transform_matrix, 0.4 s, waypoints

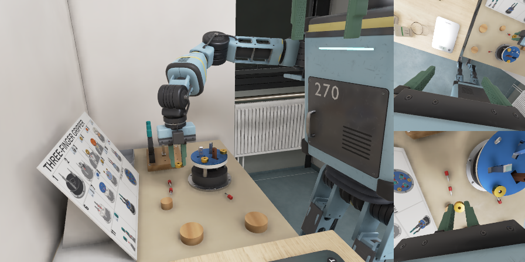R 519 -162 118, 0 0 -100, -100 6 0, 24. L 336 184 481, 0 0 -100, 0 -100 0, 110. Base. Camera 663 553 473, -26 -91 -33, -96 29 -4
right matrix: -0.064 -0.998 -0.003 0.519 -0.998 0.064 0.002 -0.162 -0.001 0.004 -1.000 0.118; gripper: 0.024
left matrix: 1.000 0.000 -0.003 0.336 0.000 -1.000 0.001 0.184 -0.003 -0.001 -1.000 0.481; gripper: 0.110
base: 0.000 0.000 0.000

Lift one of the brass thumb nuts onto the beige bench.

right matrix: -0.710 -0.704 0.004 0.518 -0.704 0.710 0.001 -0.121 -0.004 -0.002 -1.000 0.068; gripper: 0.018
left matrix: 1.000 0.000 0.000 0.335 0.000 -1.000 0.000 0.184 0.000 0.000 -1.000 0.481
base: 0.000 -0.001 0.000
